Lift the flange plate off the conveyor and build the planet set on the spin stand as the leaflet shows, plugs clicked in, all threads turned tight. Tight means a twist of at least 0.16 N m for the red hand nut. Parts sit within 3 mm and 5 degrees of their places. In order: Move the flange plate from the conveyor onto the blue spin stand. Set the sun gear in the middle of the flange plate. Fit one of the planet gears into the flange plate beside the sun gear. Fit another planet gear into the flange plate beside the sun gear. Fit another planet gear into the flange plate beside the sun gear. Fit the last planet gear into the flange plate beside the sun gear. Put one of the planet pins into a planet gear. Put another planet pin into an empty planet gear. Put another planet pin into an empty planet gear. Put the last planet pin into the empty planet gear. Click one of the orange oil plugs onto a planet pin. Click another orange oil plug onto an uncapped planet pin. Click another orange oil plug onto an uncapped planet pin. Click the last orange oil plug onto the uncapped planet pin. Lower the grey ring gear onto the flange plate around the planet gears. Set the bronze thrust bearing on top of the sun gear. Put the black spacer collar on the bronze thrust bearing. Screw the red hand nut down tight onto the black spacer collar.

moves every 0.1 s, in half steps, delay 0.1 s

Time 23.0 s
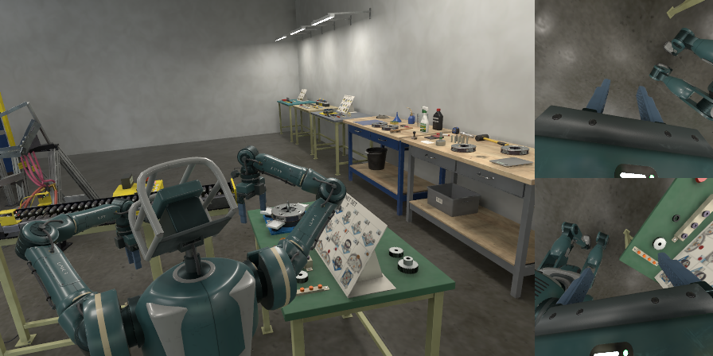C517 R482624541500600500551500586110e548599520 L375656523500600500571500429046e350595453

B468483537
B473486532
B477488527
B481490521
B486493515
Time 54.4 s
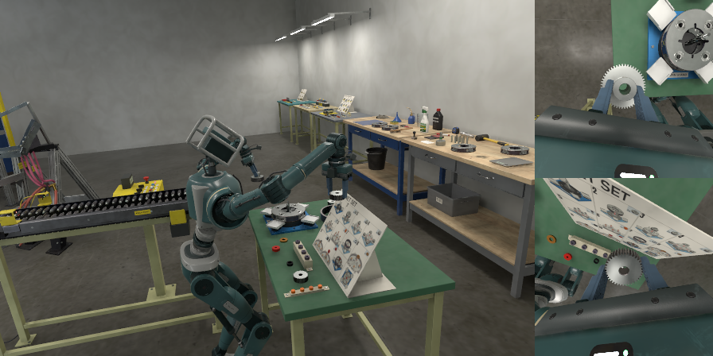C517 R564625581500600500574500432055e504602549 L476649756536593498495500400036e397637780

L513496478
L530500457
L549502434
L561504416
L569504406
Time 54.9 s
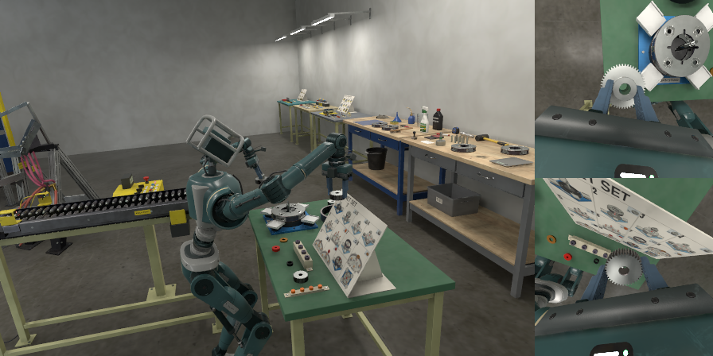C517 R564625581500600500574500432055e504602549 L485650745536593498495500400036e403629781

L572506401e599402483
L573506399e609404468
L574504401e613416457
L572504403498500499500e613434448
L568508410e605448442
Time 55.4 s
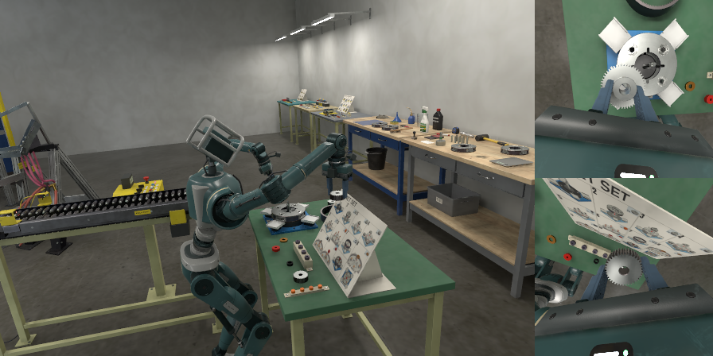C517 R564626581500600500574500432055e504602549 L507654716536593499495500400036e436601773

L555514426e586464447
L541518444e565480456
L525526467e544496472
L512530482e529504484
L505518495500500500500e515504494
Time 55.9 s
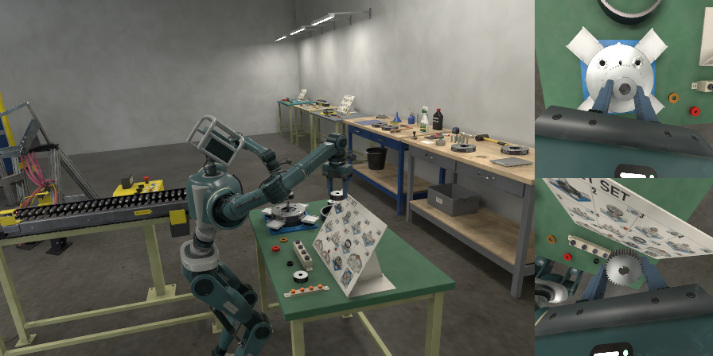C517 R564626581500600500574500432055e504602549 L517661703536593498495500400036e452597764

Le504502499
hold
hold
hold
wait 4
L496510501
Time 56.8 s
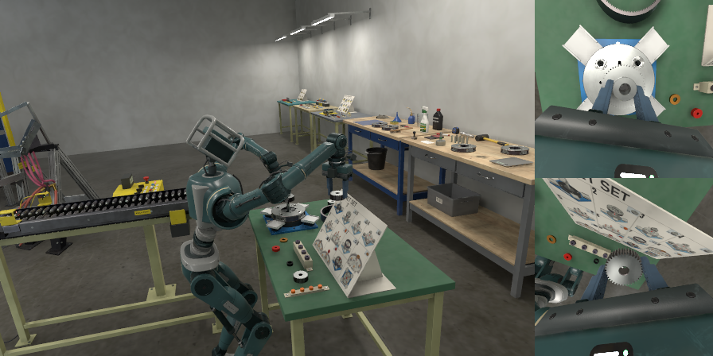C517 R564626581500600500574500432055e504602549 L517662703535594498495500400036e454597763

L495526503
L495536503
L496538501
L498544499e514512498
L496568501e522522496
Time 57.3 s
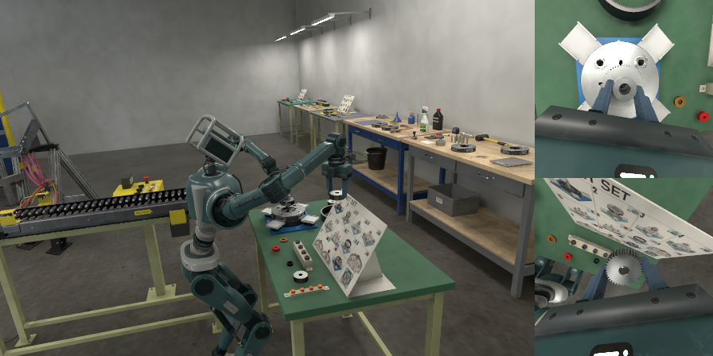C517 R563625581500600500574500432055e504602549 L517668703538592499495501400036e455600764

L499584502e528532497
L496584499e527534499
L505498503500500500500
hold
hold
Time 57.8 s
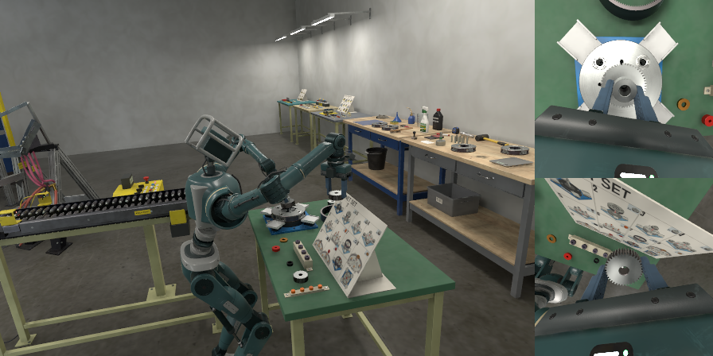C517 R563625581500600500574500432055e504602549 L517671703540592500496502400035e456600764

R507500502 L505500503499500502500
hold
hold
R496496501 L496494501501500498500
hold
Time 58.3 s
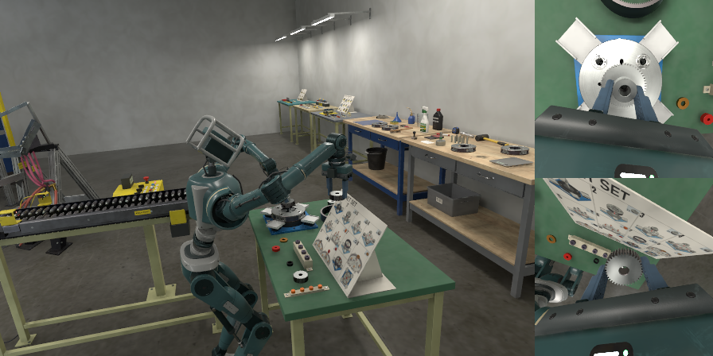C517 R563625581500600500574500432055e504602549 L517671703537593500496501400035e456601764

hold
hold
hold
hold
L498494500500500502500
L498494500500500506500
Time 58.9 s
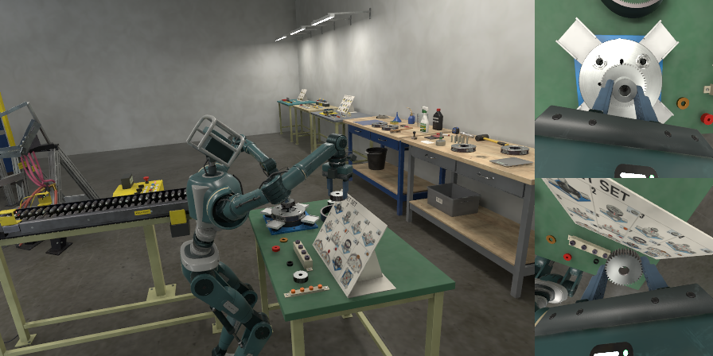C517 R564626581500600500574500432055e504602549 L517671703537593500496501400035e456600764

L500494500500500508500
L500496500501500510500
L500496502499500511500
L500496502498500509500
hold
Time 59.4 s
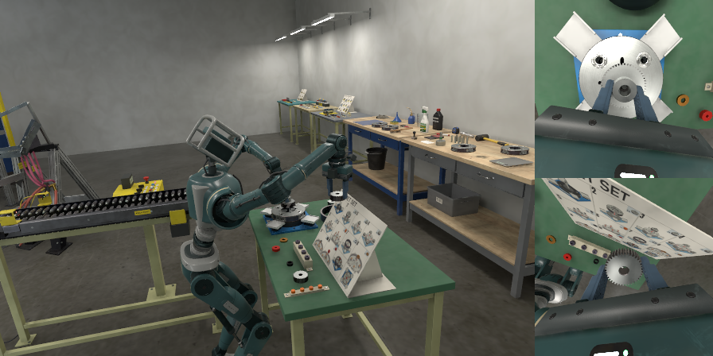C517 R564626581500600500574500432055e504602549 L517671703527596499496500400035e458601763

hold
L498496500
L498500500
L498504500
L498506500
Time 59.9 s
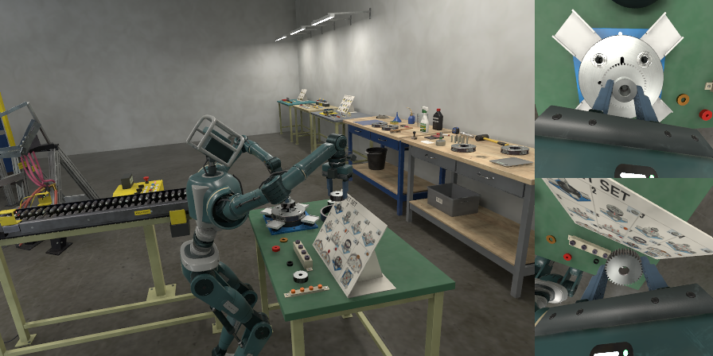C517 R564626581500600500574500432055e504602549 L517672703527596499496500400035e459602762

L498506500
L498506500
L498506500
L498506500
L498506500
